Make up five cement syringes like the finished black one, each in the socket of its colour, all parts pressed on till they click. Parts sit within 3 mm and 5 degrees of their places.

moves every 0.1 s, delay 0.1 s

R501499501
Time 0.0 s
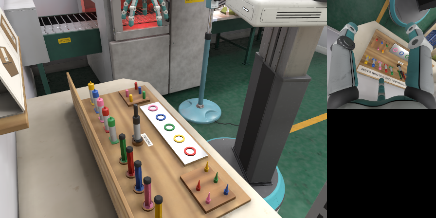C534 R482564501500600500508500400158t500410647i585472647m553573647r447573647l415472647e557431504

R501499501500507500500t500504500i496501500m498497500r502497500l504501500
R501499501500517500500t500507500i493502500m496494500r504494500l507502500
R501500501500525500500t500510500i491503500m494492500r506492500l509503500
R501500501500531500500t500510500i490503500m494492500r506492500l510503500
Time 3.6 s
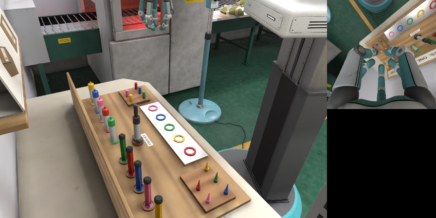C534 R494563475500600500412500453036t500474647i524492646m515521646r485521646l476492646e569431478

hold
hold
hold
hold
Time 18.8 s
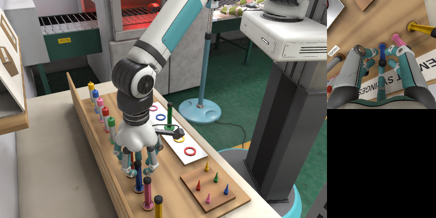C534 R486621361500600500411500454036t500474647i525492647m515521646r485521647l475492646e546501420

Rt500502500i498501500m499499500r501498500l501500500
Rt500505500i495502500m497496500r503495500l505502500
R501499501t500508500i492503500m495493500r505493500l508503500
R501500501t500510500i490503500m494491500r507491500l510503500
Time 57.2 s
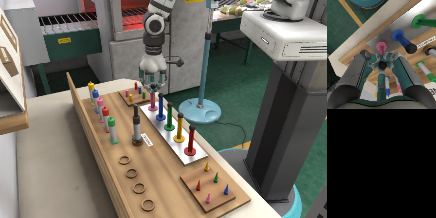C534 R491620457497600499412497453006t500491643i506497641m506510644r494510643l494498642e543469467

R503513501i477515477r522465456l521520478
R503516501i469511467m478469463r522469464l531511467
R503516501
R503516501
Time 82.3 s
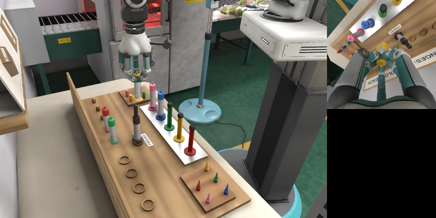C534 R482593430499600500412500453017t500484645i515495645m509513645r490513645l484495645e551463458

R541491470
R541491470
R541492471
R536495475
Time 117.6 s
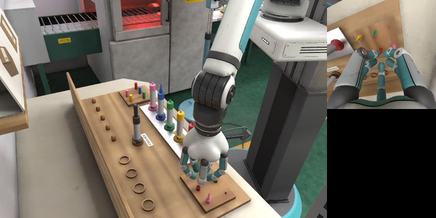C534 R526625358500600500430501428024t500480647i519494646m511516646r489516647l481494646e564486414

R501499501
hold
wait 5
R500507503
R499515504
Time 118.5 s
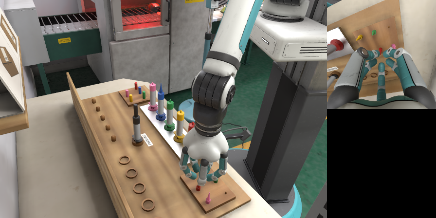C534 R526625358500600500430500428024t500480647i519494646m511516646r489516647l481494646e564486414

R499523503
R500525501
R501520502
R501510501
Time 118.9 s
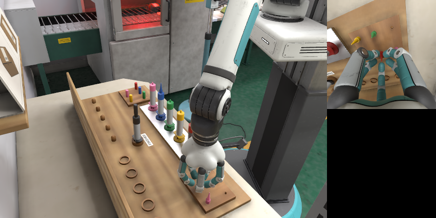C534 R526634358501600500430501428024t500480647i519494646m511516646r489516647l481494646e561492412

hold
R501500501
hold
hold
R501499501t500503499i499500500m499499500r501498500l501501500
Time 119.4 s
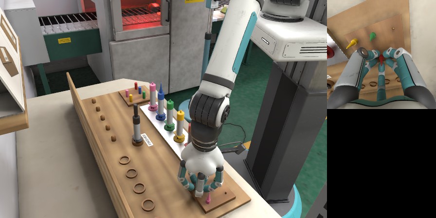C534 R526637358500600500430500428024t500480647i519494646m511516646r489516647l481494646e561494411

R501500501t500506499i496501500m498497500r503496500l504502500
Rt500505500r503496500
R501500501t500504500i496501500m497496500r503496500l504501500
Rt500504500i496501500m497496500r503495500l505501500
Rt500505500i496501500m497496500r503495500l505501500
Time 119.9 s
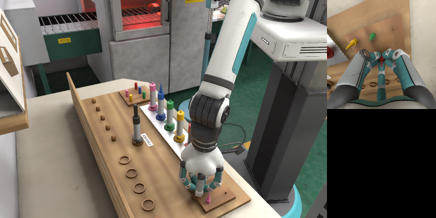C534 R526638358500600500430500428015t500485647i515495646m510513646r491512647l485495646e561495411

Ri496502500m497496500r503495500l505502500
Rt500499500i495502500m500499500r501499499l505502500
Rt500499499i500500499l506502499
R501498501t500505498i495502497m496495497r505493496l506502497
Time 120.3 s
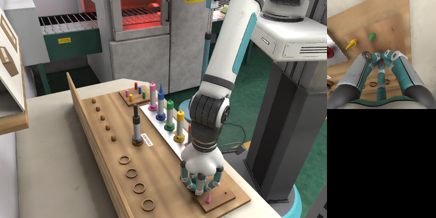C534 R526638358500600500430500428010t500487647i513496647m508511648r493510648l488496648e561495411

R501496501t500511495i488504492m492489492r509487492l512504491
R501491501t500514493i483505490m489485489r512484489l516505488
R501483502t500508496i489503494m493491494r508490493l510503493
R501475503t500507496i490503494l507503495
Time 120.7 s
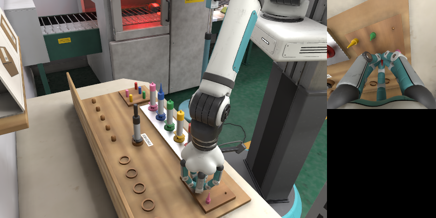C534 R526636358500600500430500428003t500491646i510497646m506508646r495507646l493497645e561493412

R500466512t500508495i489504493m494491494r507490493l508503495
R499462522r508490493
R498462530
R498465534t500510494i487504492m493489492r509488491l510504494
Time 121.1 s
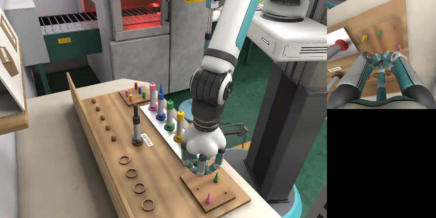C534 R526623363500600500430500428002t500491646i510497646m506508646r495506646l492497645e563482417

R499467536t500511493i485505490m492487490r511487489l512504492
R499468537t500512492i484505489m491486489r511486488l513505491
R498469538
R498471538r511486488l512505492
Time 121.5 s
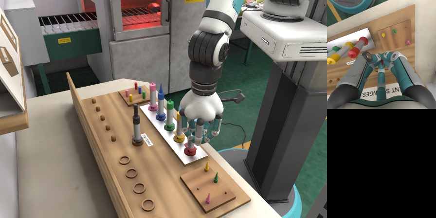C534 R525609378500600500430500428002t500491646i510497645m506508645r495506646l493497645e566468429

R499477534i485505491
R499483529
R500491520
R500497512
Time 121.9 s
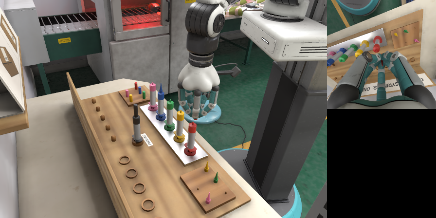C534 R524599392500600500430500428002t500491646i509497645m506508645r495506646l493497645e569459440

R500500506
hold
hold
Rm491486490r512486488l511504493
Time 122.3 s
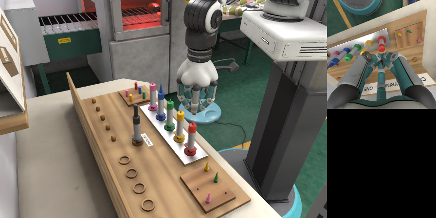C534 R523599395500600500430500428002t500491646i509497645m506508645r495506646l493497645e569458442

R501499501500500501500
hold
hold
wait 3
R501505501t500513492i486506490r512486487
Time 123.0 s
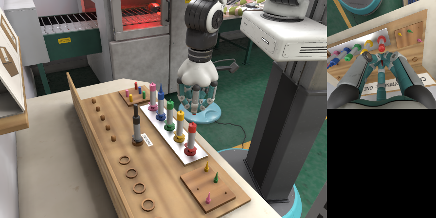C534 R523599395500600500430500428002t500491646i509496645m506507646r495506646l493497645e570458442

R500511501500500499500
R500513501l510504494
R500511501
R501508501
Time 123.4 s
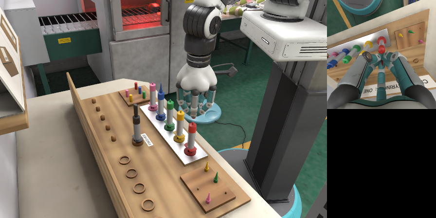C534 R523603395501600501430501428002t500491646i509497645m506507646r495506646l492497645e567460440

R501505501
R501504501
R501504501
R501503501
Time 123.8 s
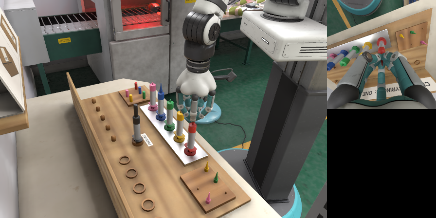C534 R523606395501600500430501428002t500491646i509497645m506507646r495506646l492497645e566462439

R501503501
hold
hold
Rt500514491i486505491m492486489r512485487l509503494
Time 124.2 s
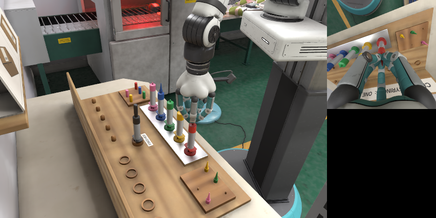C534 R523607395500600500430501428002t500491646i509497645m505508646r495506646l492497645e565462438

hold
hold
R501505502
R502509502
R502513502
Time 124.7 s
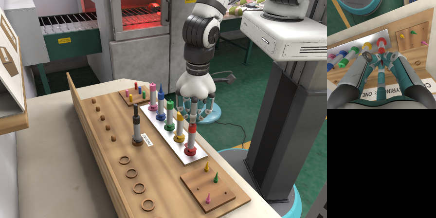C534 R523608395500600500430500428001t500491646i509497645m505507645r495506646l492497645e565463438

R502515503
R503513503t500512493i486506491m490487490r511486489l515505490
hold
hold
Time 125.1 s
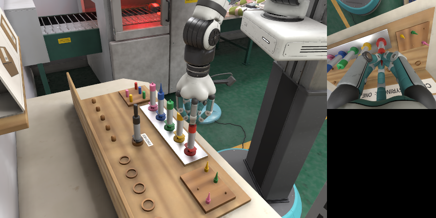C534 R523609395500600499430499428001t500491646i509496645m505507645r495506646l492497645e564463437

R502508502t500509495i489504493m493490493r508489492l511504493
R502503502t500503499i496502498m497497498r503496498l504502498
R501501501t500499500i501500500m500501500r500501500l499500500
R501498501
R501490501t500499499m501500499r500501499
